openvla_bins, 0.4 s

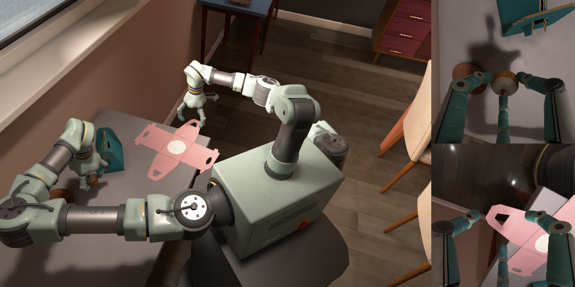R -95 -113 1330, -9 68 73, -40 65 -65, 87, tips 0 -53 147, 44 26 147, -44 25 146. L -432 120 1021, -20 62 76, 83 -30 47, 45, tips 0 34 146, 25 -14 147, -25 -14 147. Base. Camera 1751, 8 -66 -75

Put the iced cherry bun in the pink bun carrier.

127 130 130 126 127 129 135 128 131 128 127 127 128 130 127 128 204 114 144 129 121 119 54 128 128 128 128 128 128 128 128 128 128 128 128
